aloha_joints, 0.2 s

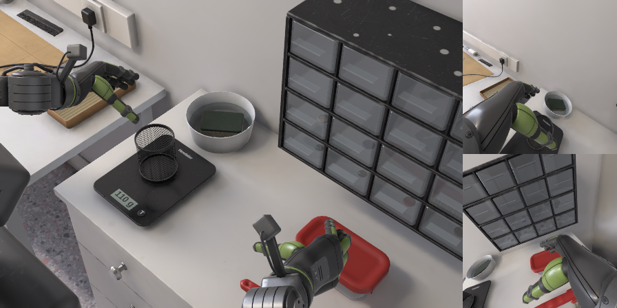R joints 21 51 5 143 -127 83 -87, 425 -210 229, 39 71 -59, 87 -48 0, 96, tips 15 -12 123, 21 106 124, 4 106 125, -13 107 122, -28 104 102. L joints 73 68 -59 139 42 -87 132, 473 228 228, 58 -47 -66, -63 -77 0, 96, tips 15 12 123, 21 -106 124, 4 -106 125, -13 -107 122, -28 -104 102. Torso joints 361. Camera -70 -542 1017, 51 48 -72, 68 -73 -1
[1.276, 1.180, -1.030, 2.428, 0.725, -1.515, 2.310, 1.00, 0.015, 0.012, 0.123, 0.021, -0.106, 0.124, 0.004, -0.106, 0.125, -0.013, -0.107, 0.122, -0.028, -0.104, 0.102, 0.360, 0.891, 0.093, 2.503, -2.210, 1.440, -1.515, 1.00, 0.015, -0.012, 0.123, 0.021, 0.106, 0.124, 0.004, 0.106, 0.125, -0.013, 0.107, 0.122, -0.028, 0.104, 0.102, 0.361]

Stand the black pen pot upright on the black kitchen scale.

done
